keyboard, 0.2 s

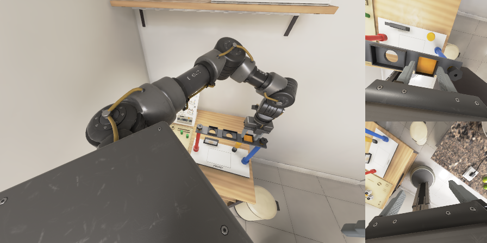R 341 297 -53, 0 100 0, 53 0 -85, 110. L 354 537 368, 0 100 0, 96 0 -28, 56. Base. Head 58 49. Camera 833, 0 75 66, 100 0 0

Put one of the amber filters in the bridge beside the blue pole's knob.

L> r3
